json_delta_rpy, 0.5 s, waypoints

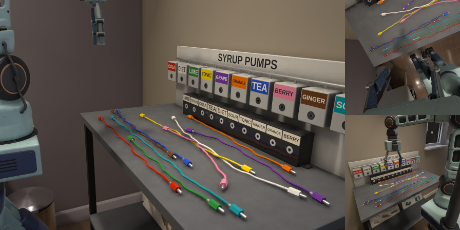R 335 222 1188, 5 1 -100, -14 -99 -1, 93. Base. Camera 60 -817 1221, 46 85 -27, 88 -47 2

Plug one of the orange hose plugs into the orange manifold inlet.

{"arm": {"position": {"x": 101.1, "y": -157.6, "z": -69.4}, "rotation": {"roll": 1.3, "pitch": -8.4, "yaw": -25.3}, "grip": 0.20}}
